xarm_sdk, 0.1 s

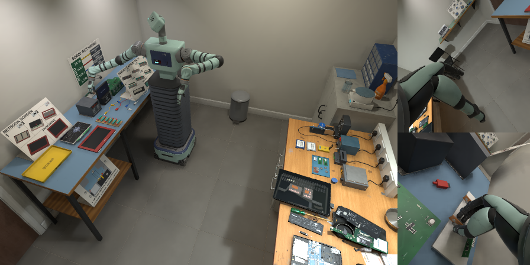R 238 -709 26, 0 0 -100, 100 1 0, 15, tips 13 26 104, 20 53 105, 5 53 105. L 479 342 344, 0 0 -100, -100 0 0, 81, tips 13 10 103, 18 -89 104, 3 -89 105. Base. Camera 1797 940 1413, -67 -24 -70, -32 95 -2
right.set_servo_cartesian([238.0, -708.5, 26.4, -179.9, 0.3, 90.7])
right.set_gripper_position(153)
right.move_thumb(12.7, 25.6, 104.5)
right.move_index(20.3, 52.7, 105.2)
right.move_middle(5.4, 52.9, 105.2)
left.set_servo_cartesian([479.1, 342.2, 343.9, 179.9, 0.0, -90.0])
left.set_gripper_position(850)
left.move_thumb(12.7, 10.3, 103.3)
left.move_index(17.8, -89.0, 104.3)
left.move_middle(3.4, -89.5, 105.3)
base.move(0.0, 0.0, 0.0)

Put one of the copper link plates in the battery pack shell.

right.set_servo_cartesian([238.2, -708.6, 26.8, -179.9, 0.3, 90.7])
right.set_gripper_position(69)
right.move_thumb(12.7, 30.6, 104.5)
right.move_index(20.3, 47.7, 105.2)
right.move_middle(5.4, 47.9, 105.3)
left.set_servo_cartesian([478.9, 342.2, 343.9, 179.9, 0.0, -90.0])
